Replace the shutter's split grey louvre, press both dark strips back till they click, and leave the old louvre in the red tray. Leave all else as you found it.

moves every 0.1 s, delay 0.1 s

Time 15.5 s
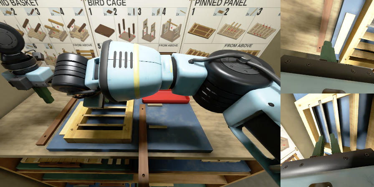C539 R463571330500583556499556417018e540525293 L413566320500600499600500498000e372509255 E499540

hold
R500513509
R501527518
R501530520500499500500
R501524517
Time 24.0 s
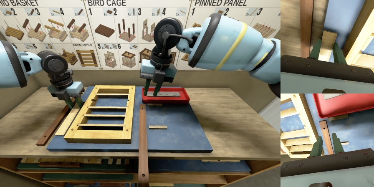C539 R508564328482598499598518499028e585524292 L425588332499600499600501498033e383515271 E499540

R485496499500500505500 L508477503500500492500
R470493499500500510500 L515472506499500485500
R454490499500500514500 L520473508499500479500
R444487500500500518500 L524477509500500475500
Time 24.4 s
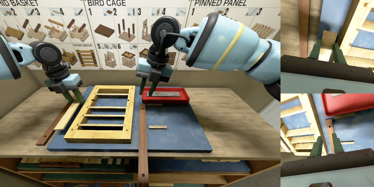C539 R501562328474597499597526499028e582525293 L428579334511599499599489498033e382513269 E499540

R438485499500500521500e477508506 L525478510500500473500
R437484499500500521500 L525478510500500474500
R440485499500500520500 L523478509500500476500
R446486499500500519500 L520481508500500479500e498516504
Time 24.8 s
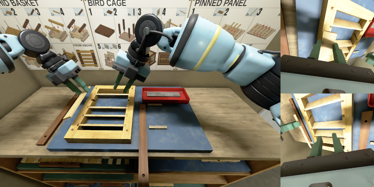C539 R475556327448585499585552499028e571528296 L439568338548588498588452499033e380519269 E499540

R458488499500501515500 L516485507500500483500
R470491499501501511500 L511489505500500487500
R485496500501500506500 L506493502500500493500
R496499500
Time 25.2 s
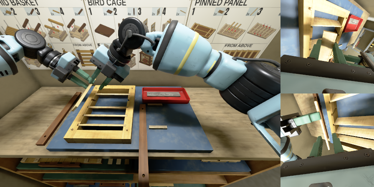C539 R456550327430572499572570498028e562532297 L446561341569572498572431499033e379524270 E499540

hold
hold
hold
hold
R489510500
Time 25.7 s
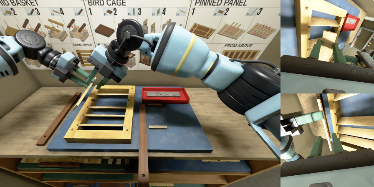C539 R455550327429570499570571499028e562533297 L447561341570571498571430499033e379524271 E499540

R479519500499500500500
R477521499
R482517500499500499500
R490510500
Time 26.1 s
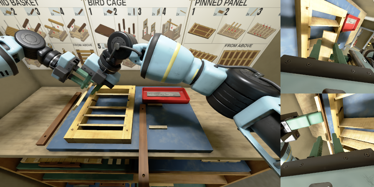C539 R447557327429571498571571498028e556536297 L447561341570571498571430499033e379524271 E499540

R497504500500500500472
hold
hold
hold
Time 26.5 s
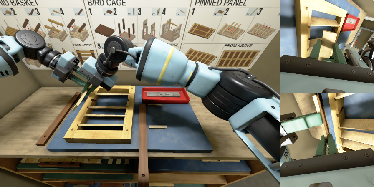C539 R445559327429571498571571498006e553537297 L447561341570571498571430499033e379524271 E499540

L500500500500500500517
hold
hold
hold
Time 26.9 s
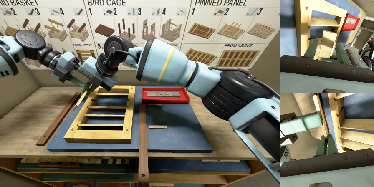C539 R445559327429571498571571498006e553537297 L447561341570571498571430499050e379524271 E499540

L499499500
L494495500
R500500500500501500500 L488491499500500501500
R501502501500507499500 L477497496500500508500
R503503502499513499500 L470506493500500514500
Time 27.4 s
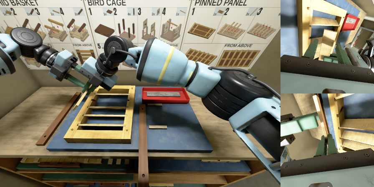C539 R445559327429571499571570497006e553537297 L444559341570572498572430499050e379523270 E499540

R503502502500510499500e506499500 L480505495500500510500
Re498510501 L493502499
Re496519500
R500501500499500500500e494520500 L500501500
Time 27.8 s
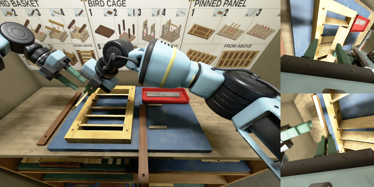C539 R446560327431572507571569488006e555538297 L436560339560580498580440499050e377521268 E499540

R501500501499504500500e498515499 L496503498500500504494
R504504503499515498500e503505500 L482517492500500514500
R507506504499525497500 L469527488501500522500
R510507504499530496500 L463530486501500526500
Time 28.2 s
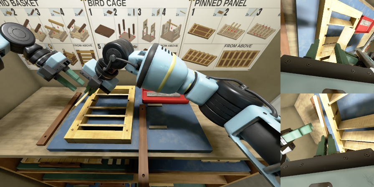C539 R447561328433573513570568480006e554543297 L432564338552586498586448499044e377520266 E499540

R511506504499531496500 L464529487500500526500
R511507504499531497500 L467527489500500524500e497497495
R511508504498531497500 L470523490500500521500
R511508503498531497500 L477517492500500516500
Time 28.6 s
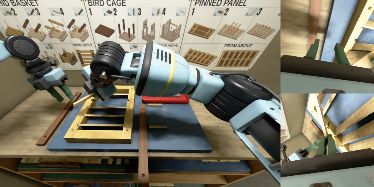C539 R451564330447577536560564452006e554538297 L418575333521598499598479498044e375517263 E499540

R511507502498531496500 L485511494500500511500
R512507502498531496500 L493505497
R512507501499530496500
R512507500499529496500
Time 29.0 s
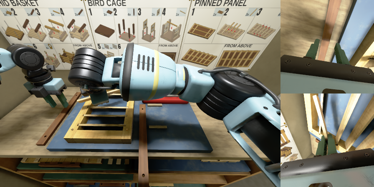C539 R456568331473581553535559427006e546535296 L409582329499600499600501498044e374517262 E499540

R511506500499526497500
R508505500499520498500
R506503500499514498500
hold
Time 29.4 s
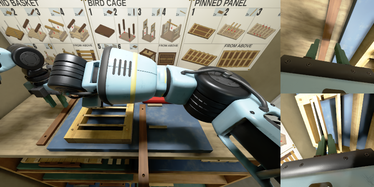C539 R461571331503582557503557418006e536533293 L409582329499600499600501498044e374517262 E499540

R501501500500502500500
hold
hold
R500504501500499500500
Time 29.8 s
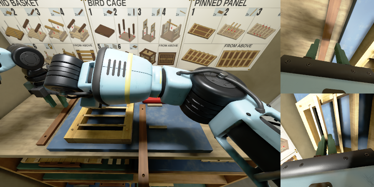C539 R462571331507583556498556417006e535533293 L409582329499600499600501498044e374517262 E499540

R501508503
R501508504
R500506505
R499505504
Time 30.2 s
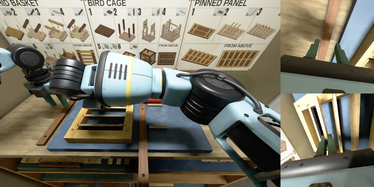C539 R462574332507583556499556417006e535535293 L409582329499600499600501498044e374517262 E499540

R499506504500499500500
R499505503500498501500
R499504502500498502500
R500505502500498503500
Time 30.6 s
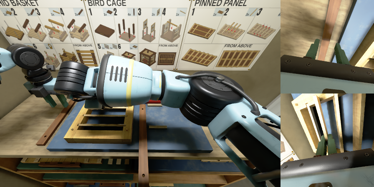C539 R462576334506582556499556417006e536536293 L409582329499600499600501498044e374517262 E499540

R500506503500497503500
R500505503499498502500
R500503502
R500502501500500500500
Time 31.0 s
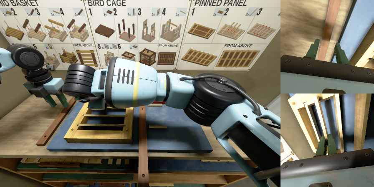C539 R462578335500582557499557418006e539538294 L409582329499600499600501498044e374517262 E499540

hold
hold
R500505503
R501509506
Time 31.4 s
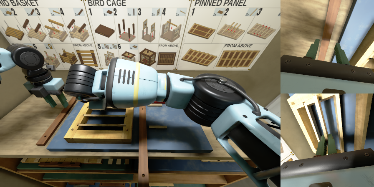C539 R462578336500582557499557418006e539538294 L409582329499600499600501498044e374517262 E499540

R501510507 L500501500
R500508506
R500506504
R500504503
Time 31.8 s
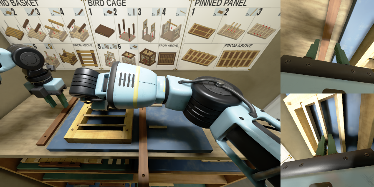C539 R462582338500583556499556417006e538540294 L409582329499600499600501498044e374517262 E499540

hold
hold
hold
R500500500500500500512
hold
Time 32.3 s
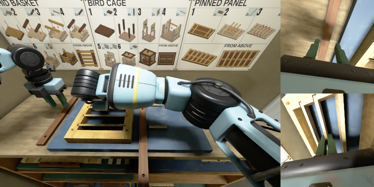C539 R462583339500583556499556417006e538541294 L409582329499600499600501498044e374517262 E499540

hold
hold
R500498498
R500493495
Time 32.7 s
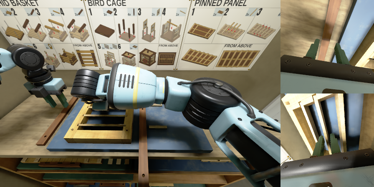C539 R462583339500583556499556417018e538541294 L409582329499600499600501498044e374517262 E499540

R500487491
R500481488
R503477484498495498500
R510475479496488496500
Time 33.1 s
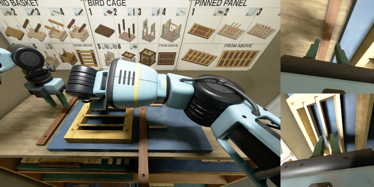C539 R462578335500583556499556417018e539538294 L409582329499600499600501498044e374517262 E499540

R516481477494481494526
R521493477492475492500
R523502478491472491500
R524505478490472491500
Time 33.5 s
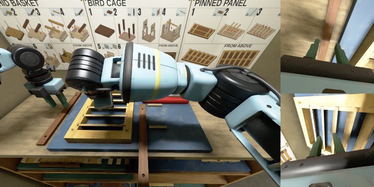C539 R469570326493587549526549417038e549533296 L409582329499600499600501498044e374517262 E499540

R524505478490472491500
R524505478490471491500
R525505478490471491500
R526505477490472491500
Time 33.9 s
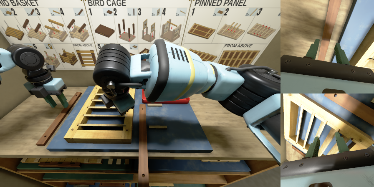C539 R479572316487594531565532431044e562534297 L409582329499600499600501498044e374517262 E499540

R526505477490472491500
R526505478490472491500
R525505479491473492500
R524504479491474492500
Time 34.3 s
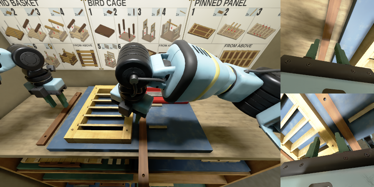C539 R491574306490599513592514463044e572536297 L409582329499600499600501498044e374517262 E499540

R521503482492477492500e511495498
R516502487494483494500e508491498
R510501492496490497500e504496499
Re502500500
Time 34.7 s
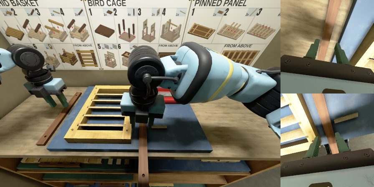C539 R500575298498600500600502495044e577535296 L409582329499600499600501498044e374517262 E499540

R501500500500499499500
hold
R500500500500500500500
R500507500 L499507500
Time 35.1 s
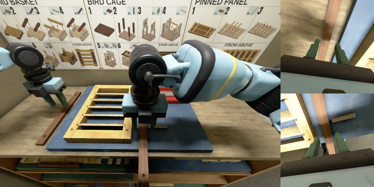C539 R501574297499600499600501499044e577534296 L409581329499600499600501498044e374516262 E499540

R500519501501500500500 L498520501
R499526501 L498527501500501500500
R499524501 L498526501
R499517500501500500500 L498518501501500500500
